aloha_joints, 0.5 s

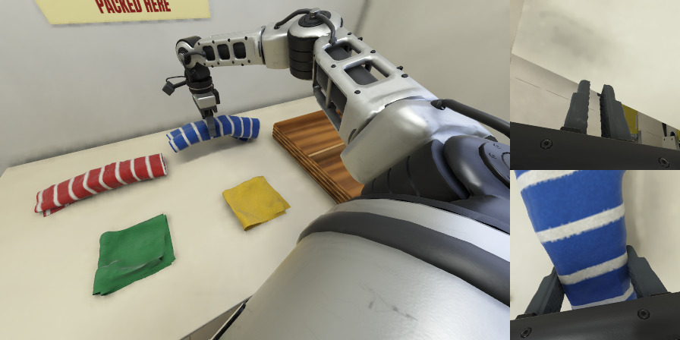R joints 105 36 -114 63 -72 82 -49, 566 -284 95, 0 0 -100, 96 -29 0, 60. L joints 114 79 -103 126 100 -96 46, 328 315 132, -1 0 -100, -3 -100 0, 14. Torso joints 328. Base. Head -43 46. Camera 99 -55 402, 51 -48 -72, -68 -73 0
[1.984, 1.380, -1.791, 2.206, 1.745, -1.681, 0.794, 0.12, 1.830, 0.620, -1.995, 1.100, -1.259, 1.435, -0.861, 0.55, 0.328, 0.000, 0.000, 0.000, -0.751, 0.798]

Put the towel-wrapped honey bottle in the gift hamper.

[1.984, 1.382, -1.791, 2.207, 1.745, -1.681, 0.794, 0.12, 1.899, 0.668, -1.985, 1.178, -1.258, 1.488, -0.831, 0.46, 0.328, 0.000, 0.000, 0.000, -0.750, 0.798]
